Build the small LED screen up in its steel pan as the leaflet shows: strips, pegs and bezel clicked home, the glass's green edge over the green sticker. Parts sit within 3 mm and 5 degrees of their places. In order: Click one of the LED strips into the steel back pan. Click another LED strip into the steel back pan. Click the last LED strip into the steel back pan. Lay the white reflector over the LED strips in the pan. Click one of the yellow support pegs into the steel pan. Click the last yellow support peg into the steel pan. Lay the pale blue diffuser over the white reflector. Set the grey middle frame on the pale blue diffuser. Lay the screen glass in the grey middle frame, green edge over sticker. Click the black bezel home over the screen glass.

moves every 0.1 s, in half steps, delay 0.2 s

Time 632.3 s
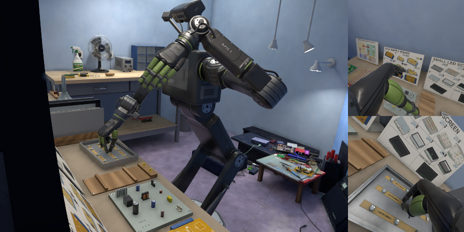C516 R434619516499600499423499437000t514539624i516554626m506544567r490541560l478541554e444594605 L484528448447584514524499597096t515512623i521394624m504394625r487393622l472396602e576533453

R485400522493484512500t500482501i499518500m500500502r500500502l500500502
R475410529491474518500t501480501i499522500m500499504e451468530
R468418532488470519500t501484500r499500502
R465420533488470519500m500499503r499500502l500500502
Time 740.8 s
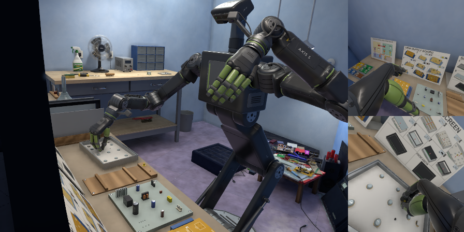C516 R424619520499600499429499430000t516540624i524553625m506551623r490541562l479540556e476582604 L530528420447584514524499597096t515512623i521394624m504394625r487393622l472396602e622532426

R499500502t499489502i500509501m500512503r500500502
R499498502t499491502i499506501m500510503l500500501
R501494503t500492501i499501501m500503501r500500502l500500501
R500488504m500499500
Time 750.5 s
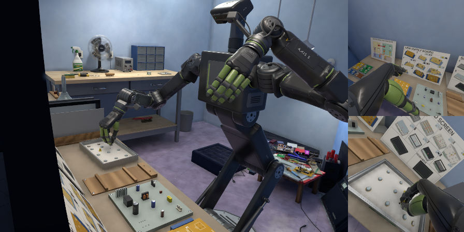C516 R433614528500600500429500430000t515539624i524552626m506552625r490541561l478540556e480582614 L529528420447584514524499597096t515512623i521394624m504394625r487393622l472396602e623532426

R501508503t500503499
R501504503
R499504502
R500504500
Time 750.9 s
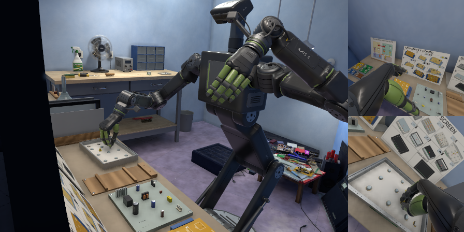C516 R433616528500600500429500430000t515539624i524552626m506552625r490541561l478540556e480583613 L529528420447584514524499597096t515512623i521394624m504394625r487393622l472396602e623532426

R502506501
R501508503
R503510503
R503514503
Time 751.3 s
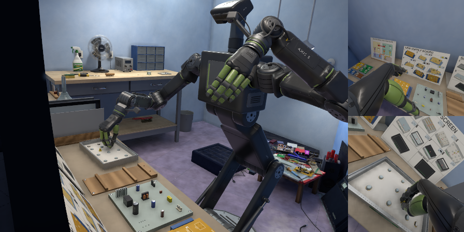C516 R433617527500600500429500430000t514539624i524552626m506552625r490541561l478540556e481583613 L529528420447584514524499597096t515512623i521394624m504394625r487393622l472396602e623532426

R505518504
R507524505
R507526505
R506522507
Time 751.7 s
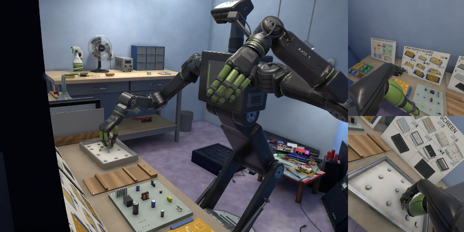C516 R433618527499600499429499430000t514539624i524551625m506551624r490541561l478540556e481584613 L530528420447584514524499597096t515512623i521394624m504394625r487393622l472396602e622532426

Re500500504
hold
hold
hold
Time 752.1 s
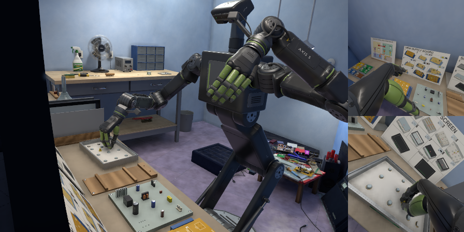C516 R433619527499600499429498430000t514539624i524551625m506551624r490541561l478540556e481584614 L530528420447584514524499597096t515512623i521394624m504394625r487393622l472396602e622533426

Rt501502500i499499500m500501501
R505518504t501498500i500504500m500505501r500500502l500500502
R503514503t501494500i501509500m500510501r500501503l501499503
R503510503t501492501i501510500m500511502r499501503
R501504503t501490501i501511500m500512502r500500502l500500502
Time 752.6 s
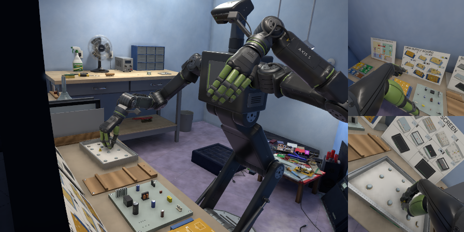C516 R433619527499600499429499430000t514539624i524552625m506552623r490541562l478540557e481583614 L530528420447584514524499597096t515512623i521394624m504394625r487393622l472396602e622533426

R501498503t501491502i500509501m500510503
R499496502t501492501i499507500r500499501l500500501
R499492502t501494501i499501500m500501500r500499501
R501488503t500498500i500498500m501499500
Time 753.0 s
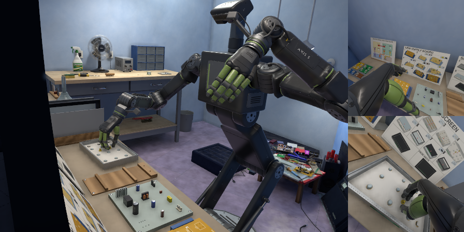C516 R433619528500600500429500430018t515531624i524564625m506564626r490541565l478539559e481583614 L529528420447584514524499597096t515512623i521394624m504394625r487393622l472396602e622533426

R501482503t499502500m500498500
R501478503t499503500m500498500
R500476500t500503500i500499500
R500484500
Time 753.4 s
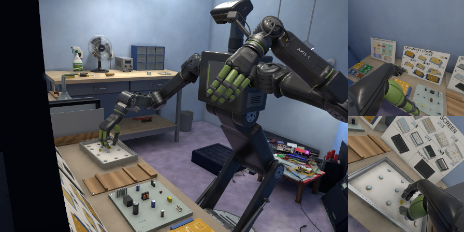C516 R433616528500600500429500430020t515529625i524563625m506564626r490540566l479539560e480583614 L529528420447584514524499597096t515512623i521394624m504394625r487393622l472396602e622533426

hold
hold
R489502491
R478504480
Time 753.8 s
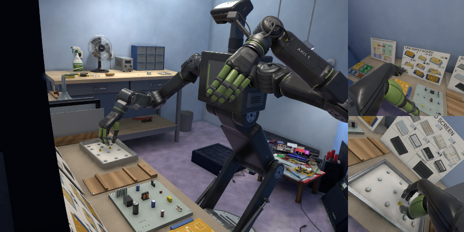C516 R433614527500600500429500430017t515531625i524563625m506563626r490540566l479539560e479582614 L529528420447584514524499597096t515512623i521394624m504394625r487393622l472396602e622533426

R483504484
R495506496
R501506503
R503506503
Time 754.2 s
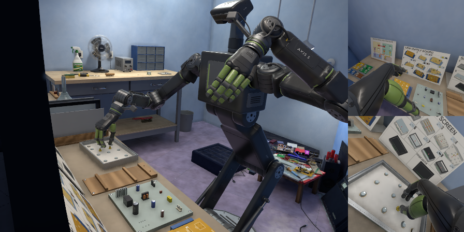C516 R429615524501600500429500430017t515531625i524563625m506563626r490540566l479539560e478582610 L529528420447584514524499597096t515512623i521394624m504394625r487393622l472396602e622533426

R503508503
R503512503
R503516503
R503520503t500499500
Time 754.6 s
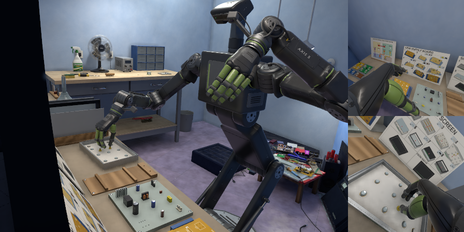C516 R430616525500600499429500430016t515531624i524563625m506563626r490540566l479539560e478582610 L530528420447584514524499597096t515512623i521394624m504394625r487393622l472396602e622533426

hold
hold
hold
R499514502m500499499
R499506502t501504499i499497499m500496498r500500499l500500499
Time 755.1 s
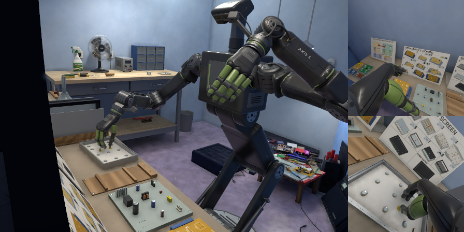C516 R430616524500600499429499430016t514532624i524563625m506563626r490540566l479539560e478583610 L530528420447584514524499597096t515512623i521394624m504394625r487393622l472396602e622533426

R499500502t501505499r500501498l500500498
R499490502
R502456505498496504500t501505499m500499500r500501498l500501498
R508422512497492507500i500499500m500499500r500500498
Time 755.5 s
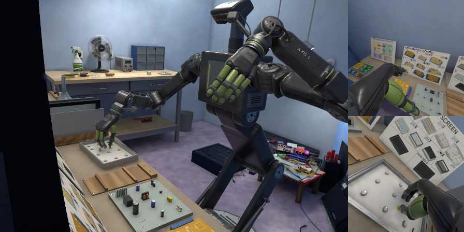C516 R430616525501600500429501430012t515533624i523560624m506559624r490540564l478539558e478582610 L529528420447584514524499597096t515512623i521394624m504394625r487393622l472396602e622533426

R520410525497486512500t500503499i500498500m500498500l501501498
R531416534497478518500t500495501i501503501m500502501r500499503l501499503
R534420538496476520500t500502500i501500500m500499500r500500502l500499502
R532422539494476519500t500496502i501502501m500503501r500500502
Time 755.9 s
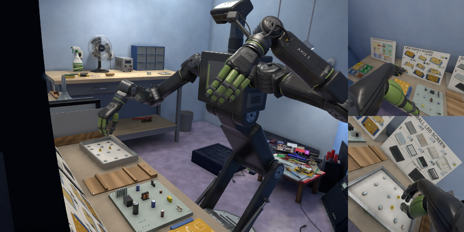C516 R432600528493600498435494424006t516538622i523559624m506558624r490541562l479540556e476578614 L529528420447584514524499597096t515512623i521394624m504394625r487393622l472396602e622533426

R530422538494474519500r500500501l500500501
R532422539496474520500
R532422537496474520500
R532422537495474522500
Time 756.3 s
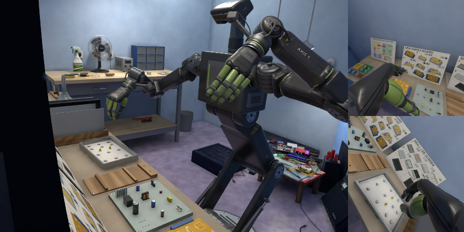C516 R438583535479597491452482414012t515534624i524561625m506561625r490540565l479539559e476570627 L529528420447584514524499597096t515512623i521394624m504394625r487393622l472396602e622533426

R532422539494474521500
R530426538495476517500
R519454523498486510500
hold
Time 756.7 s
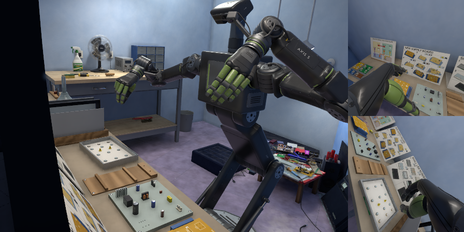C516 R445566543466592482473473408013t515533624i524561626m506561625r490540566l479539560e479556642 L529528420447584514524499597096t515512623i521394624m504394625r487393622l472396602e622533426

hold
R498498499500500500500
hold
B501495502
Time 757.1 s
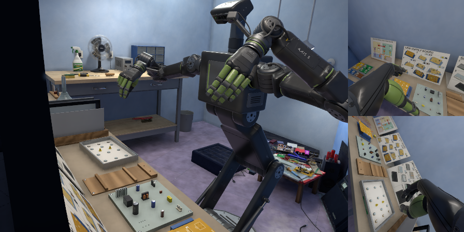C516 R446563545464591481478471407013t515533624i524561626m506561625r490540566l479539560e481550647 L530528420447584514524499597096t515512623i521394624m504394625r487393622l472396602e622533426

B503487505
B505477509
B507468513
B510459516
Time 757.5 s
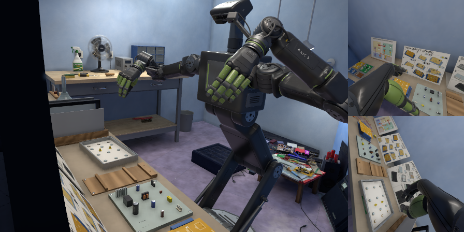C516 R444562545463591481479472406013t515533624i524561626m506561625r490540566l479539560e479550648 L529528421447583514523499597096t515512623i521394624m504394625r487393622l472396602e621533428

B512452519
B513446521
R500500500 B513441523
B514439524
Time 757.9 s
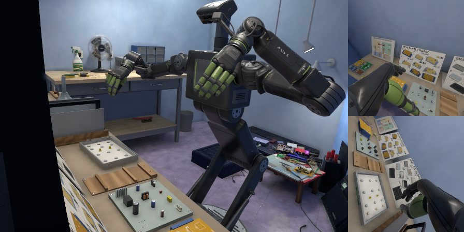C516 R432562551465591479483471406013t515533624i524561626m506561625r490540566l479539560e462550655 L522528431446584511519499598096t515512623i521394624m504394625r487393622l472396602e613533441

B515436525
B516436525
B516437525
B515440525
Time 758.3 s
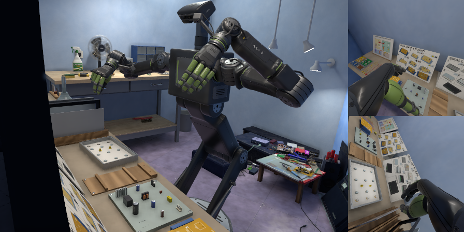C516 R412562559466591476490471405013t515533624i524561626m506561625r490540566l479539560e434550664 L510528446446584507512499599096t515512623i521394624m504394625r487393622l472396602e602533463

B513443523
B512448521
B511455518
B509463515
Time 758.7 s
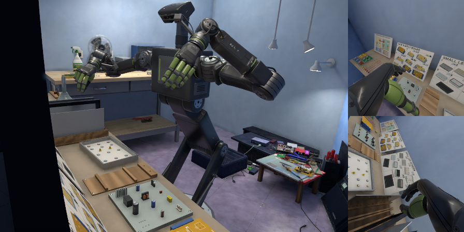C516 R388563565469591474498471404013t515533624i524561626m506561625r490540566l479539560e405550672 L496528461445584503503499600096t515512623i521394624m504394625r487393622l472396602e587533483

B507470511
B504479508
B502489504
hold
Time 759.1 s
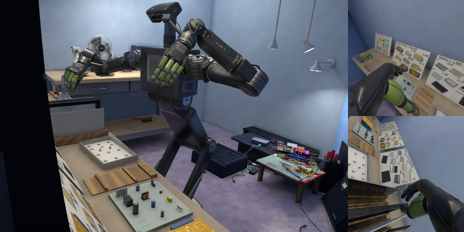C516 R376563568470591472502471404013t515533624i524561626m506561625r490540566l479539560e387550675 L487528468445584500499499600096t515512623i521394624m504394625r487393622l472396602e578533495

hold
hold
hold
hold
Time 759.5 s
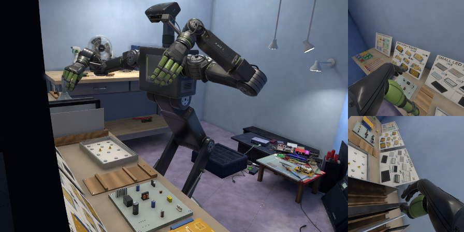C516 R376562568470591472502471404013t515533624i524561626m506561625r490540566l479539560e384550676 L488528468445584500499499600096t515512623i521394624m504394625r487393622l472396602e576532497

hold
hold
hold
hold
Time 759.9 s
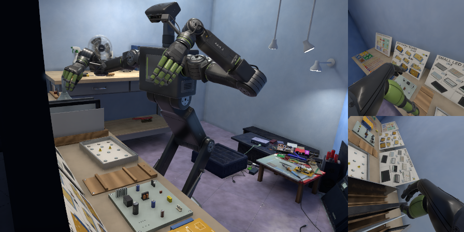C516 R375563568470591472502471404013t515533624i524561626m506561625r490540566l479539560e384550676 L487528468445584500499499600096t515512623i521394624m504394625r487393622l472396602e576533497

R498502506508488497500
R493508512514478493500
R490508513515474491500
R491508511515472489500
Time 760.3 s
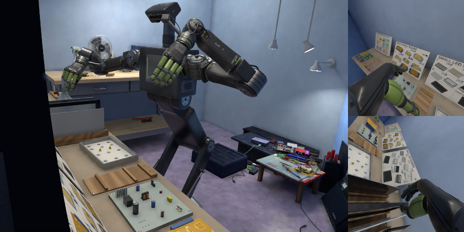C516 R375563569473593474507475403013t515533624i524561626m506561625r490540566l479539560e384548676 L487528468445584500499499600096t515512623i521394624m504394625r487393622l472396602e576533497

R493508512517472490500
R493508512517472490500
R493508512516472492500
R493508512516472492500
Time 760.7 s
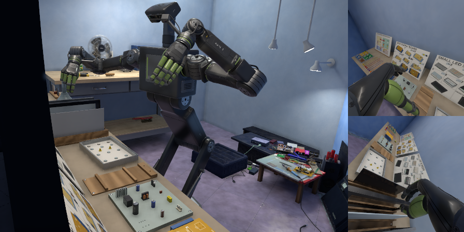C516 R373566572484597481525486404013t515533624i524561626m506561625r490540566l479539560e382547674 L487528468445584500499499600096t515512623i521394624m504394625r487393622l472396602e576533497

R495508513517474490500
R495508513517474490500
R493510512516472492500
R494508510515474491500
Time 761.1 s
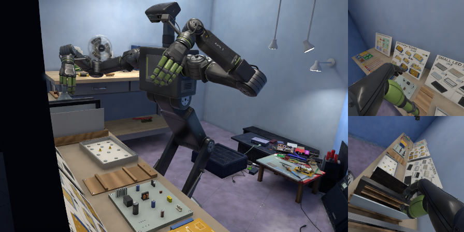C516 R372568575494599491544495410013t515533624i524561626m506561625r490540566l479539560e379551666 L487528468445584500499499600096t515512623i521394624m504394625r487393622l472396602e576533497

R497504507509484495500
hold
R503498503502500501500
hold
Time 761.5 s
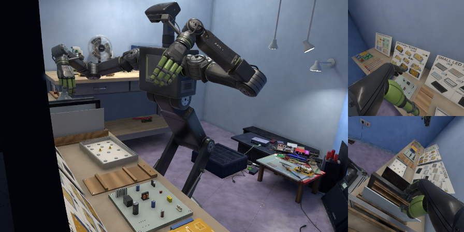C516 R371570576500600499557499418013t515533624i524561626m506561625r490540566l479539560e377553658 L487528468445584500499499600096t515512623i521394624m504394625r487393622l472396602e576533497

R502498501
hold
hold
R502498501
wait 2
